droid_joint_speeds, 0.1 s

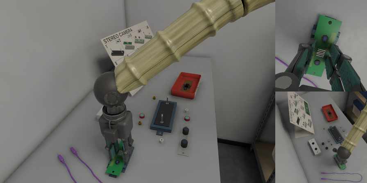R joints 126 -11 27 72 -19 -56 116, 849 126 33, 0 0 -100, -99 -16 0, 32. Torso joints 487. Camera 609 433 498, 40 -74 -54, -89 -45 -5

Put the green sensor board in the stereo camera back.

[-0.01, 0.00, 0.01, -0.01, -0.01, -0.01, -0.04, 0.90, 0.000]
